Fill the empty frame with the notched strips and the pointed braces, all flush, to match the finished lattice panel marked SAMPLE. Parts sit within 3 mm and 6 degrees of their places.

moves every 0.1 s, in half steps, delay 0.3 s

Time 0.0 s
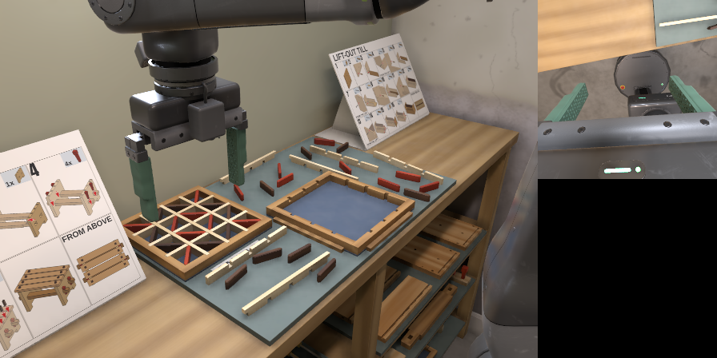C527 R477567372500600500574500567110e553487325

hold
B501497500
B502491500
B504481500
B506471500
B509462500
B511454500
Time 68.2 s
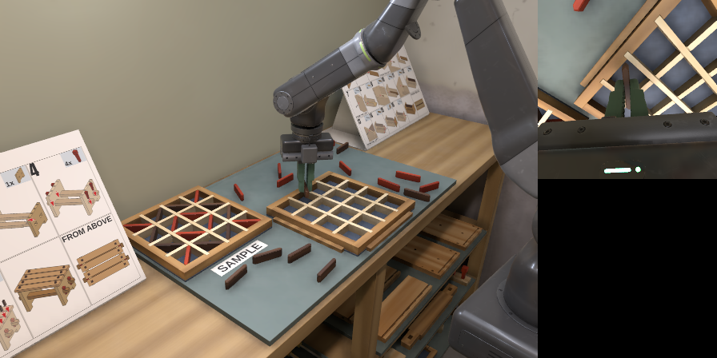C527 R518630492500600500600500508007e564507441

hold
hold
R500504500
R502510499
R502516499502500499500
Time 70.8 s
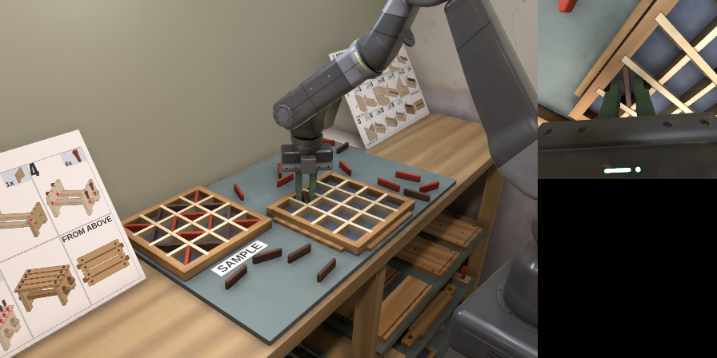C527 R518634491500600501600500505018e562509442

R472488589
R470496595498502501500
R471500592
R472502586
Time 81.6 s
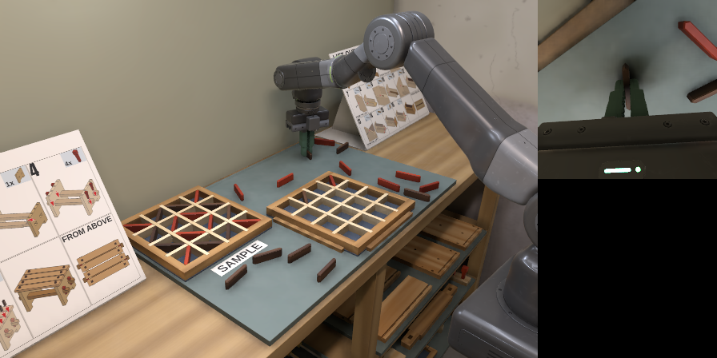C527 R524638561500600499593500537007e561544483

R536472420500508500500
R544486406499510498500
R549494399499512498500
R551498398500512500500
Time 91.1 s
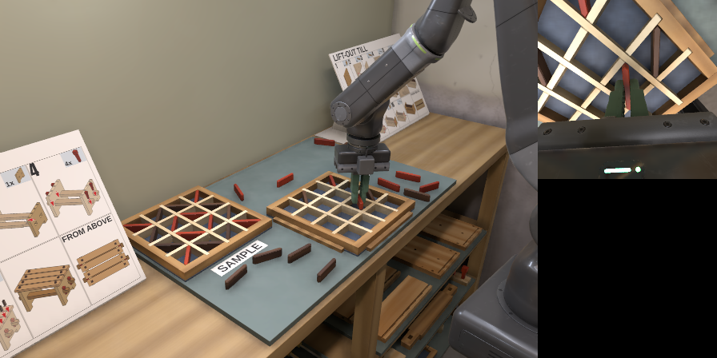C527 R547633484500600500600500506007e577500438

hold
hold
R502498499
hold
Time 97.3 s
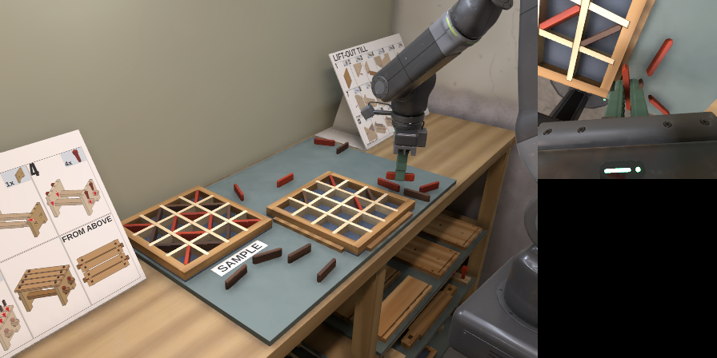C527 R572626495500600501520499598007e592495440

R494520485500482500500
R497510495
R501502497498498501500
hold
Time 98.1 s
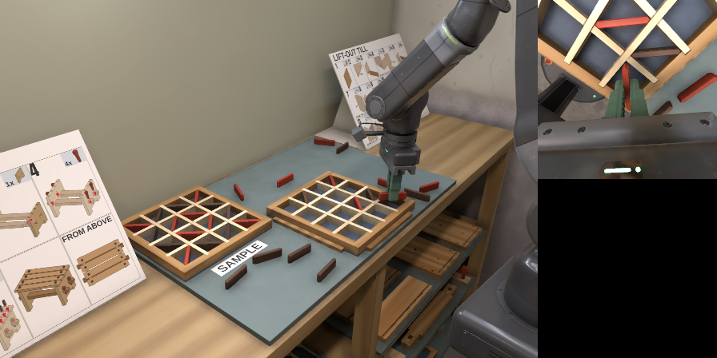C527 R566631484500600499494501600007e588496437

R502518499
R502522499
R502524499
R502514499
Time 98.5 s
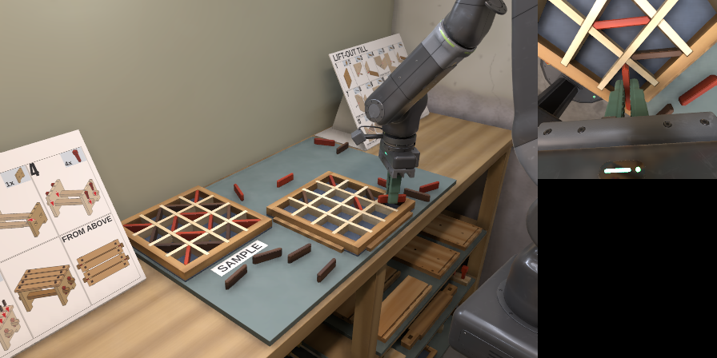C527 R566633485500600499494501600007e587497439

R502504499
hold
hold
R502500499
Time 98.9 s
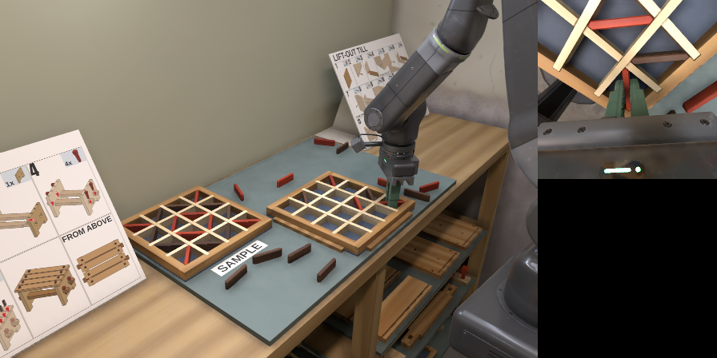C527 R566637485500600499494501600007e584498442

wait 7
R502500499500500500511
hold
hold
hold
hold
hold
R499492498
R499466498
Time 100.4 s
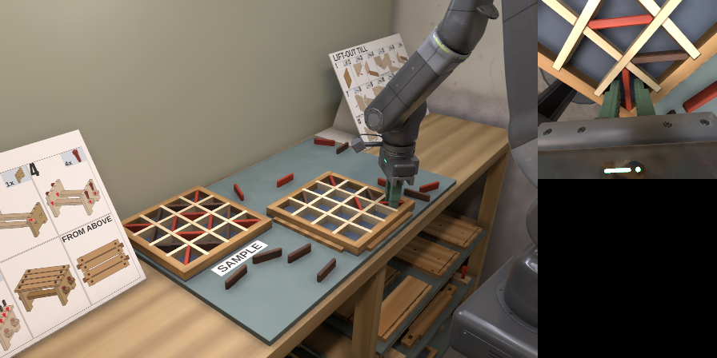C527 R567637485500600499494501600018e584499442

R505444504503498501500
R525444518503492501500
R546458533500486500500
R565476550500480500500
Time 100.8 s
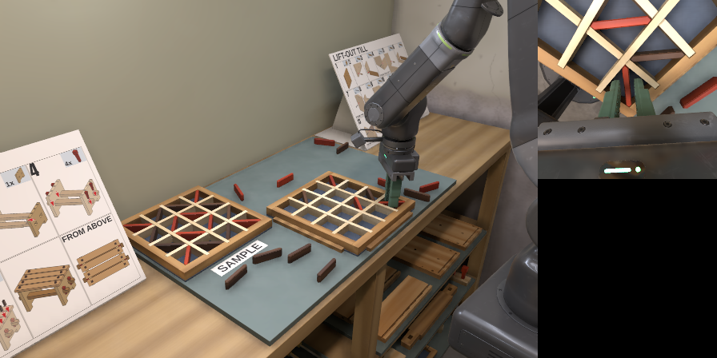C527 R566633485500600500494500600018e586497440

R578488561500474500500
R581498561499472498500
R576504557499472498500
R564512548502470499500
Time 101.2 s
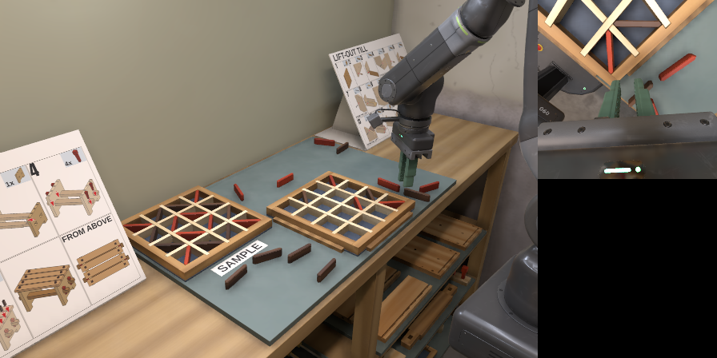C527 R577625493499600500482500598018e594494437

R550516537502472499500
R530518524502478499500
R515518510502484499500
R505512501
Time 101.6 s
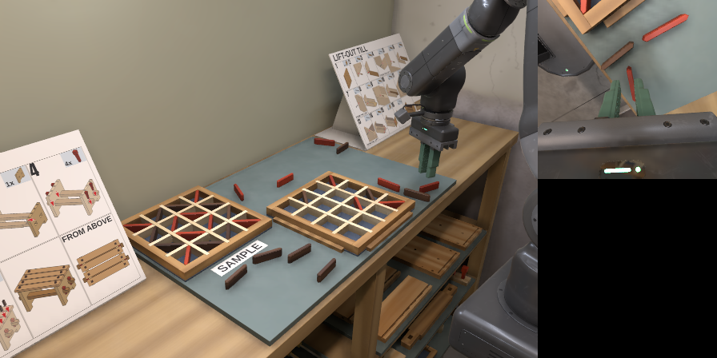C527 R592627505499600500461500592018e599496446

hold
R499498498500500500500
hold
hold
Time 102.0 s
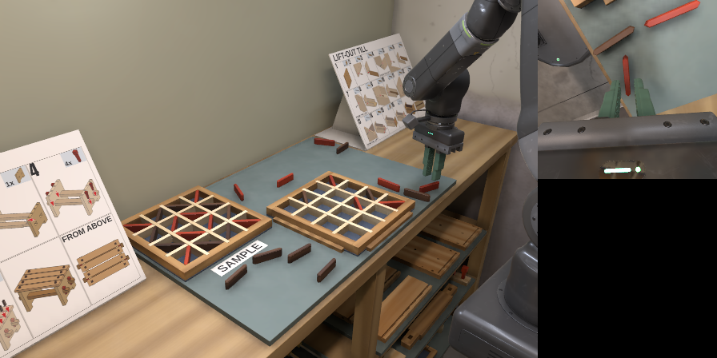C527 R595630508500600500453500588018e600498451

hold
R501502497
R500516496500502500500
R498530497
R498534497500502500500
R499528498
R501518497
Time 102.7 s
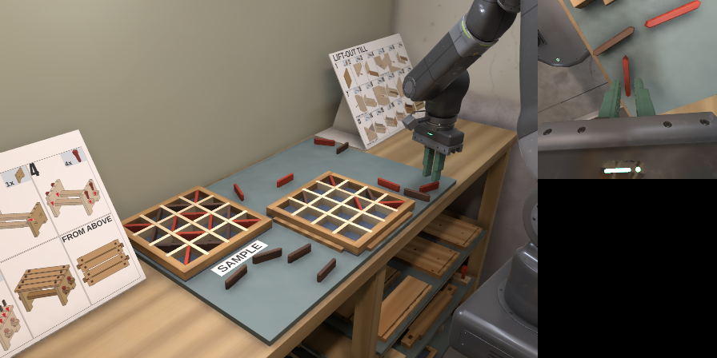C527 R595631507500600500453500588018e599499452

R501510497
hold
hold
R500498500500500500482
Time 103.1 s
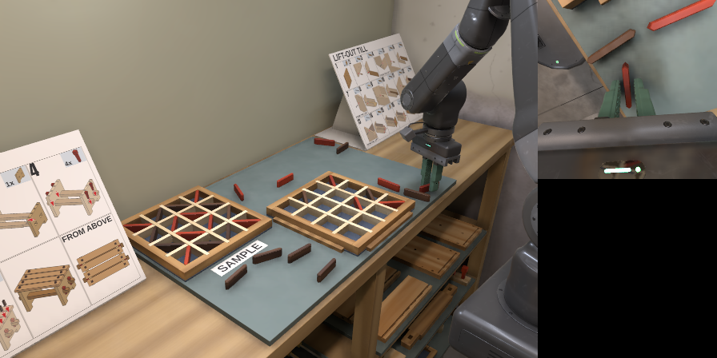C527 R595637507500600500454500589018e597501456

hold
hold
hold
hold
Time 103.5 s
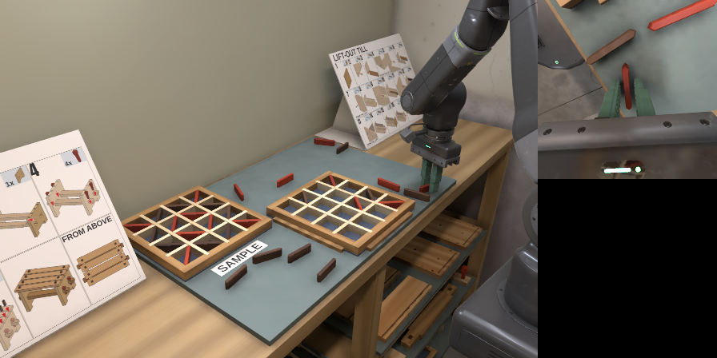C527 R595638507500600500454500589018e597502457

hold
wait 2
R501468497
R497440495
R479436485502504499500
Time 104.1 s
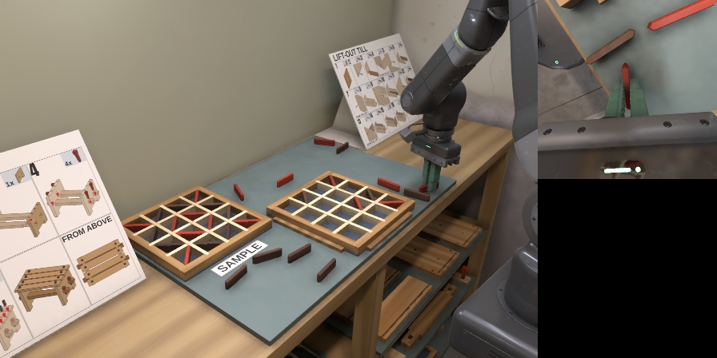C527 R595638507500600500454500589007e597502457

R458454472500506500500
R433474458500510500500
R419486450500514500500
R414494446500516500500
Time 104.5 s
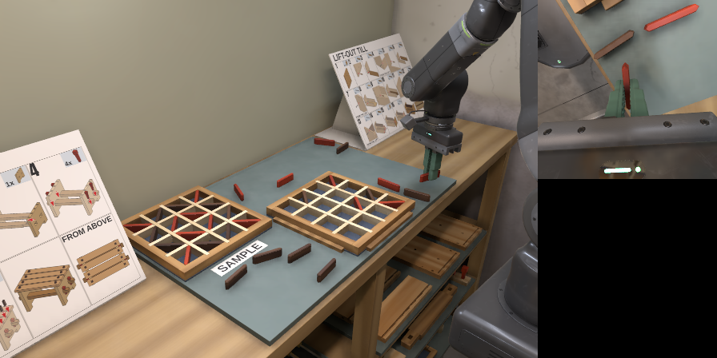C527 R593629506500600500455500589007e599497449

R415498448499516503500
R414500449499516503500
R413500447498516501500
R413500447498516501500
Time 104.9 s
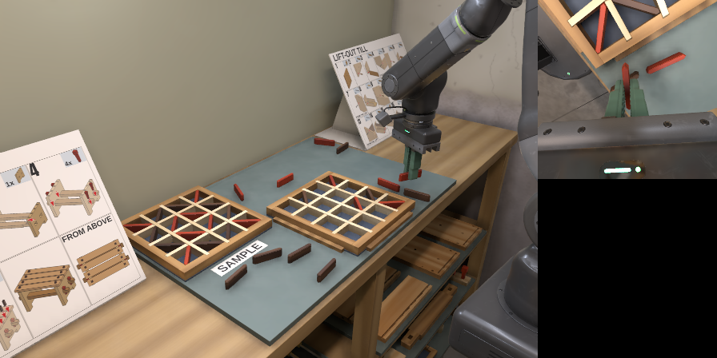C527 R577625497501600501464500593007e595495440

R415500448499516503500
R419504450501516502500
R426508454500516500500
R438516462498516501500
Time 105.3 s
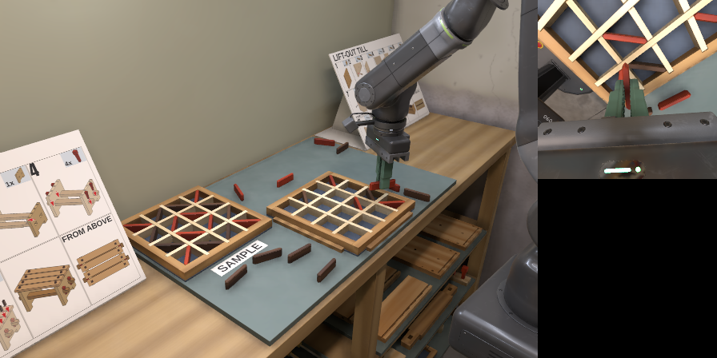C527 R559625485500600500475500597007e588495434

R453520472498516501500
R472522484499514503500
R488520491501510502500
R498512497
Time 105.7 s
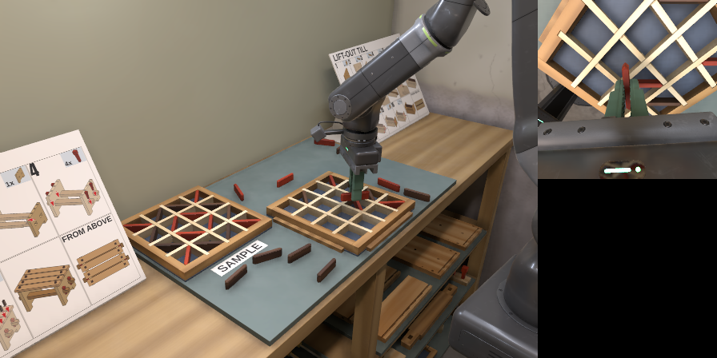C527 R543627476500600500487500599007e580496431

hold
hold
hold
hold
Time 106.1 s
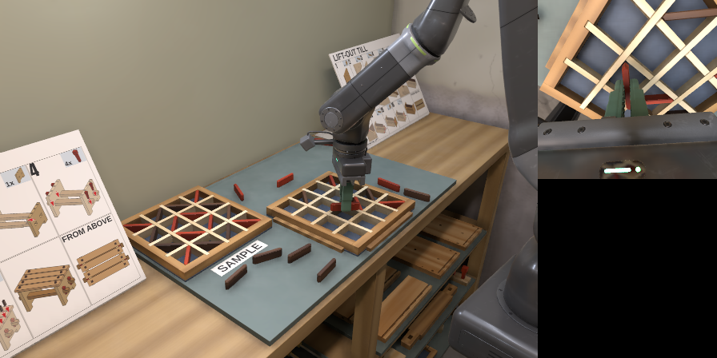C527 R538631473500600501494499600007e576498431

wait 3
R503504501
R503510501
R502516499
R501520497
R502522499
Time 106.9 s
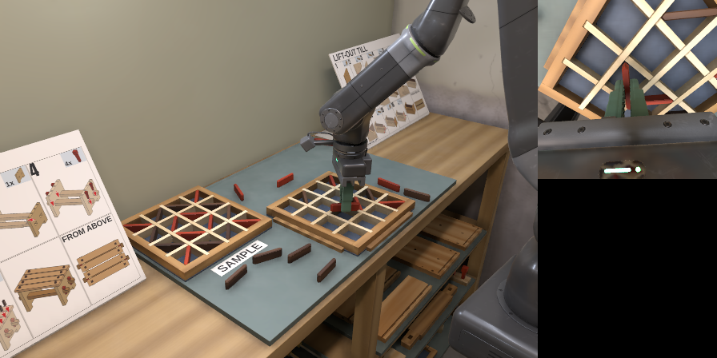C527 R538632474500600501494499600007e575499432

R502522499
R502514499
R502504499
R502504499
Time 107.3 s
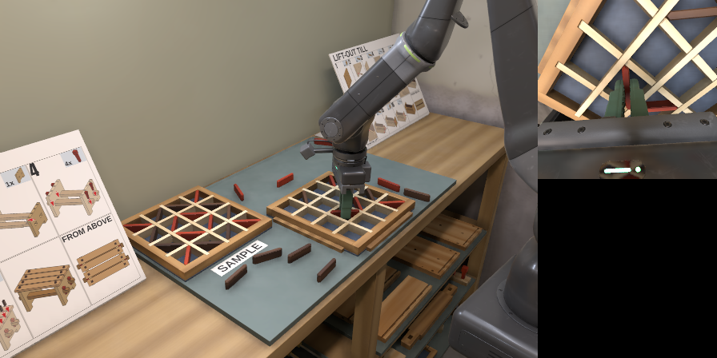C527 R539636474500600500494500600007e572500434

hold
R502500499
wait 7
R502498499500500500511
hold
hold
hold
hold
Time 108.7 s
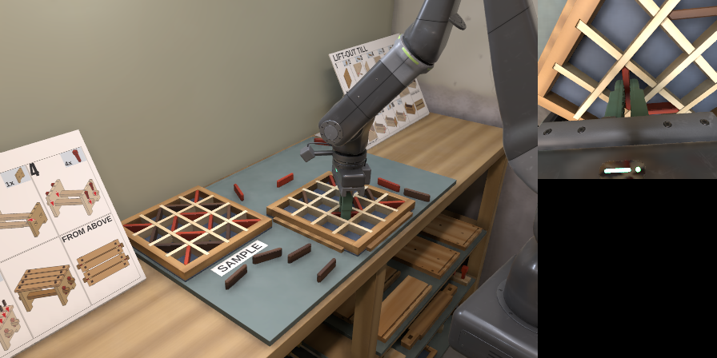C527 R539637474500600500494500600007e571501434

R502482499
R502456499
R513446513500508500500
R529450534498520501500
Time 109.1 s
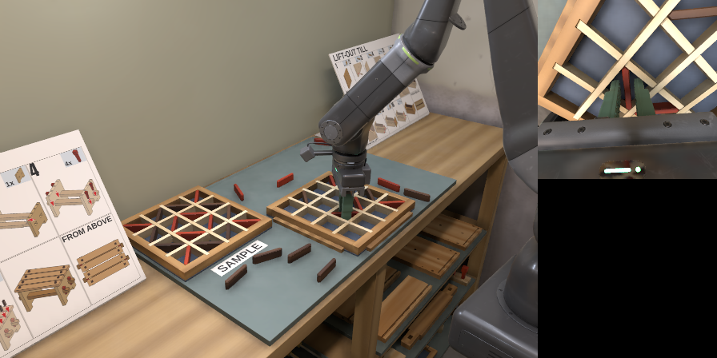C527 R539637474500600500494500600018e571501434

R550466556498530501500
R564482571500536500500
R570494579502540499500
R573498582502540499500
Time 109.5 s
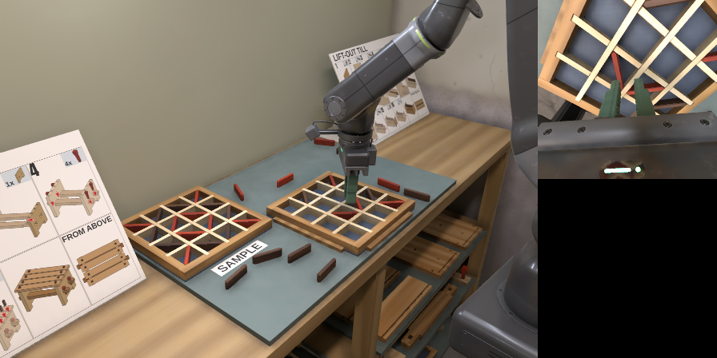C527 R542626478499600500504500600018e579497432

R572500581499540498500
R569502577499540498500
R561508566502538499500
R551512554502538499500
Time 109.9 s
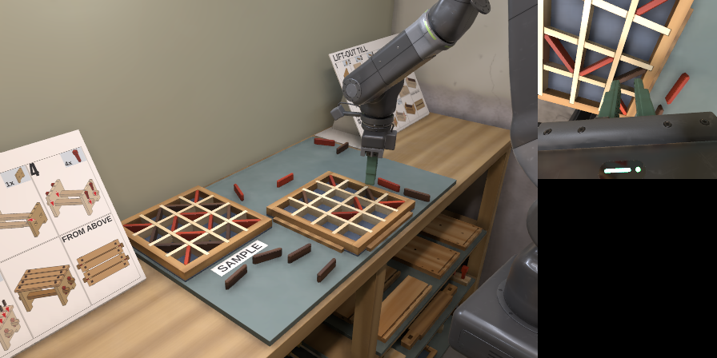C527 R557625496499600500533500595018e585497439

R534516538502538499500
R520520521502534499500
R508516509500522500500
R504506502500510500500
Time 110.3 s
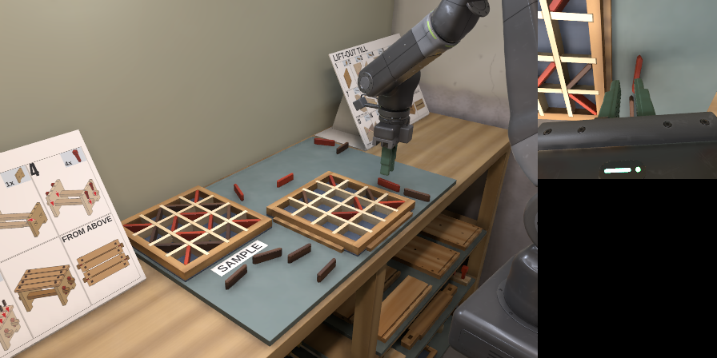C527 R569627510500600500559500581018e589500449

hold
hold
hold
hold
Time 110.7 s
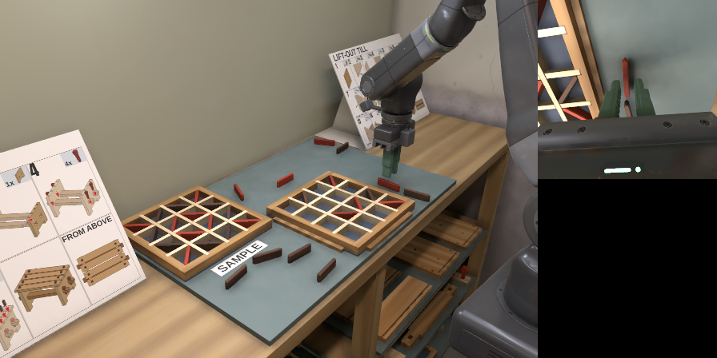C527 R571630512500600500569500572018e588502453

hold
R500498496
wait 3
R501516497500504500500
R501532497500508500500
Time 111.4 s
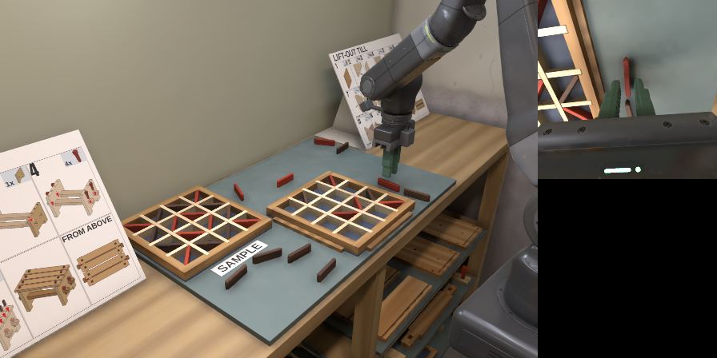C527 R571630512500600500569500572018e588502453

R501536497
R501528497
R501518497
R501508497
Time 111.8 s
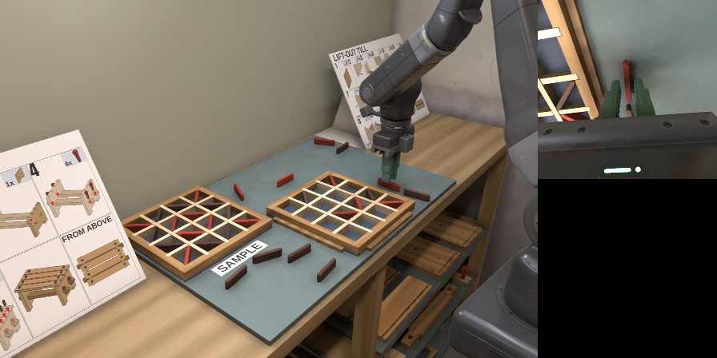C527 R571634511500600500572500570018e587503455

R502502499
R502500499
hold
R501498497500500500482
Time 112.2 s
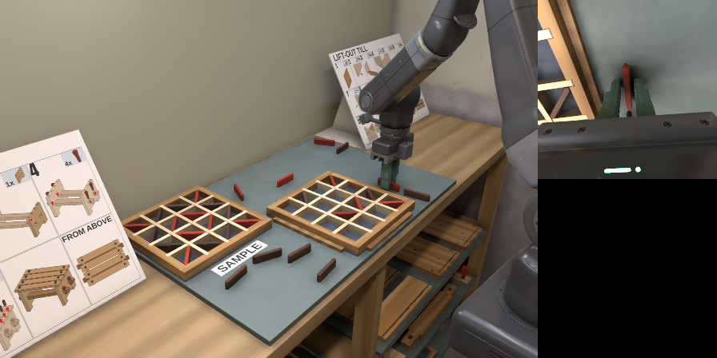C527 R571638511500600500572500570018e585505457

hold
hold
hold
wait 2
R501468497
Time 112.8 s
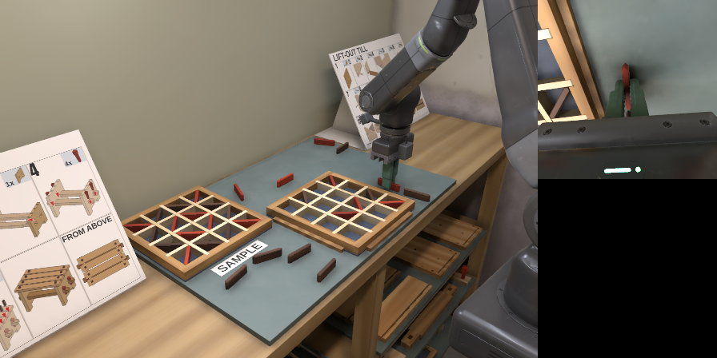C527 R571638511500600500572500570007e585505457

R497440495500502500500
R477436481500508500500
R452454466500516500500
R426472451500526500500
R413486440500534500500
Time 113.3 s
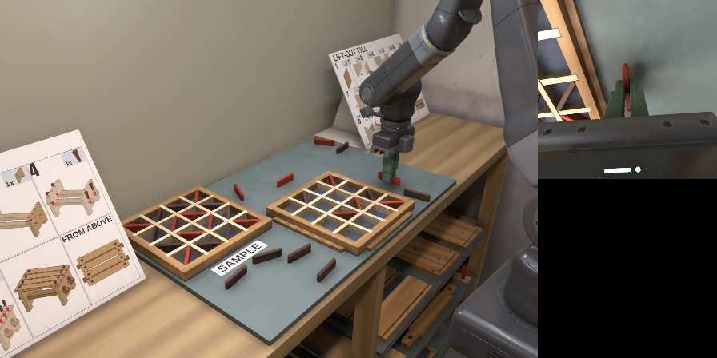C527 R571632511500600500572500569007e587502453

R408496436500538500500
R408500436500538500500
R411502437498538501500
R415506439499538503500
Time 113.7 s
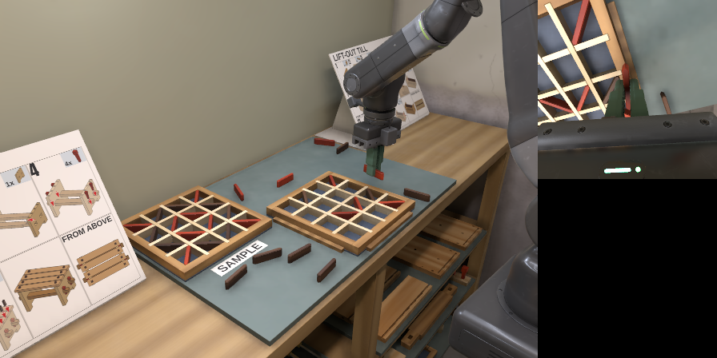C527 R557625502500600500584500555007e584499444

R428512450499538503500
R442520462500536500500
R465524477500530500500
R483522487499522503500
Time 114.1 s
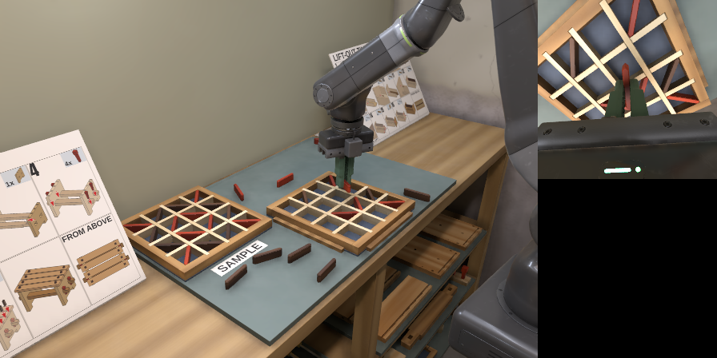C527 R537626488501600500596499529007e576500438

R497512495499512503500
hold
hold
hold
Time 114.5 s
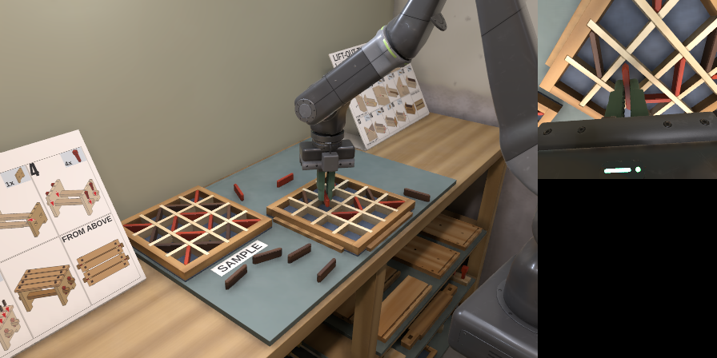C527 R528630483500600500600500507007e570503437

R502500499
hold
hold
hold
R503500501
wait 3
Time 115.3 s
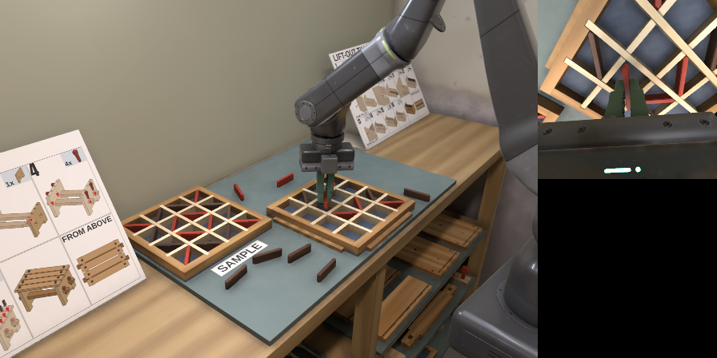C527 R528631482500600500600500506007e569503437

R503502498
R503508498
R502514499
R502518499
R502524499
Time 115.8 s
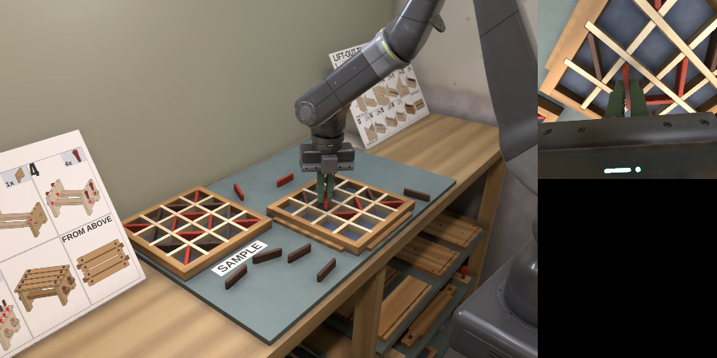C527 R528632483500600500600500506007e569503437

R502524499
R502514499
hold
hold
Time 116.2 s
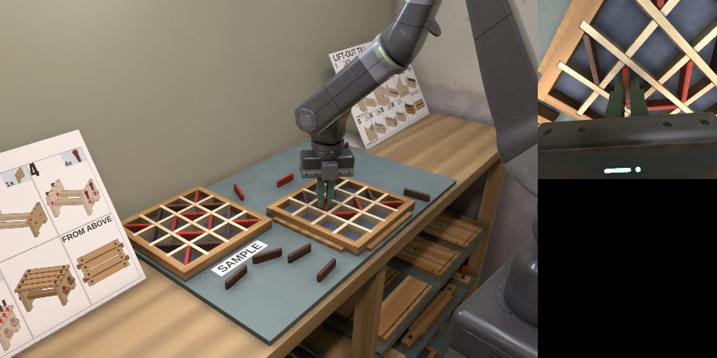C527 R528636483500600500600500506007e567505439

R502498499
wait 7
R502498499500500500511
hold
hold
hold
hold
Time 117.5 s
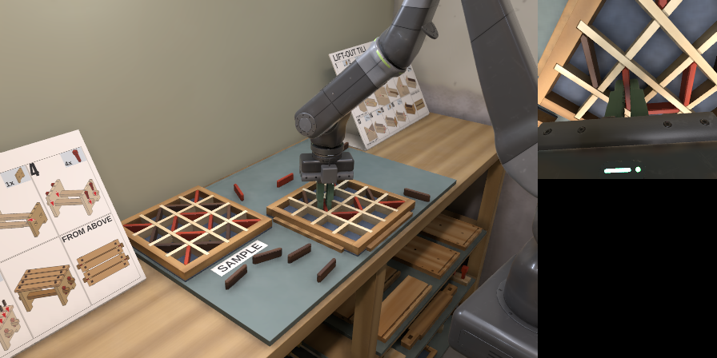C527 R528637483500600500600500506007e566506439

hold
R502494499
R502470499
R497448502
R478446511500498500500
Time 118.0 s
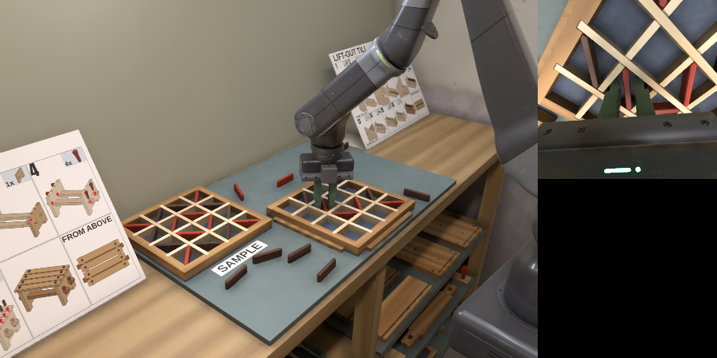C527 R528637483500600500600500506018e566506439

R456458519500494500500
R431476529500490500500
R417488536500490500500
R410496537500490500500
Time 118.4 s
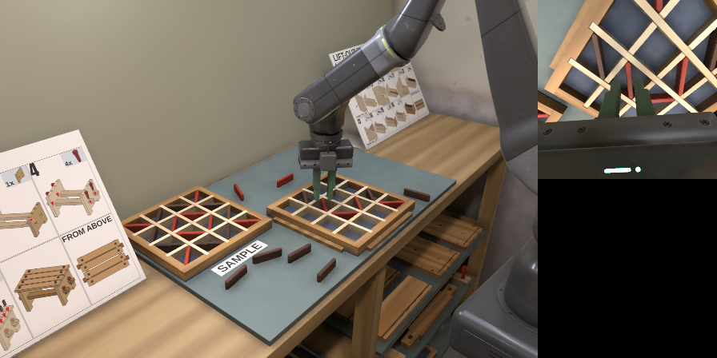C527 R526629484500600500600500506018e570503437

R410498537500488500500
R411498539500488500500
R413498538501488502500
R417502536501488502500
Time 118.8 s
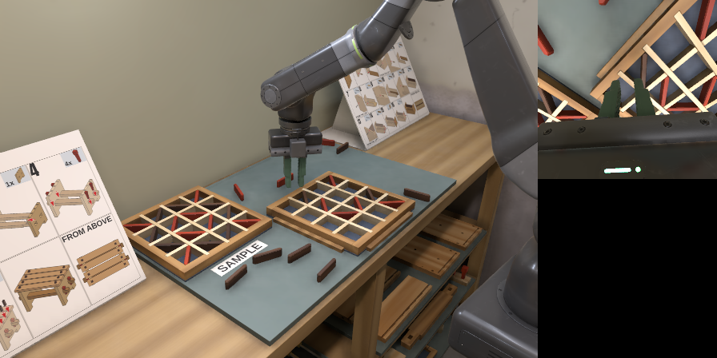C527 R509625491500600500599500513018e561509440

R424506533501488502500
R438510528501488502500
R454514520501490502500
R472516512501492502500
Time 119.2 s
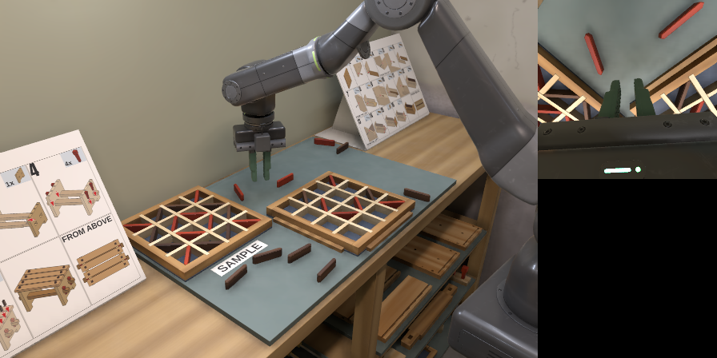C527 R490625499501600500597500522018e550520445

R487516505500494500500
R497510502
hold
hold
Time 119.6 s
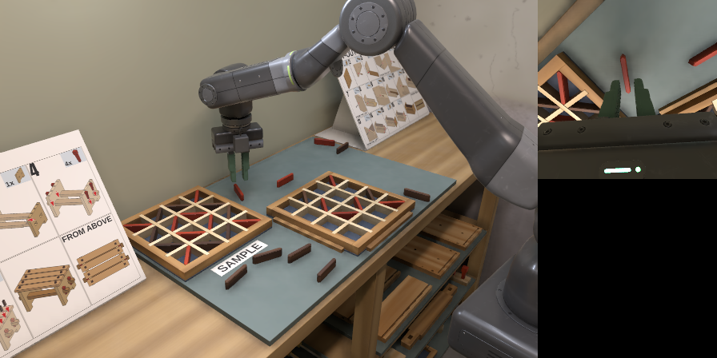C527 R479629504500600500595500530018e542529449

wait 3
R503496501
hold
hold
R503500498501498502500
